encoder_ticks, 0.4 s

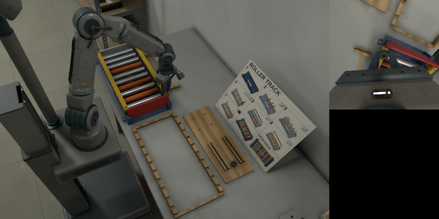R joints -49 23 -48 118 23 48 49, 476 65 923, 0 0 -100, -87 -49 0, 27. Torso joints 463. Base. Camera 86 -785 1967, 25 56 -79, 91 -41 0
1486,2311,1498,3394,2310,2594,2600,27,463,0,0,2048

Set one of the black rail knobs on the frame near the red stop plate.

1496,2323,1509,3401,2324,2578,2589,16,463,0,0,2048
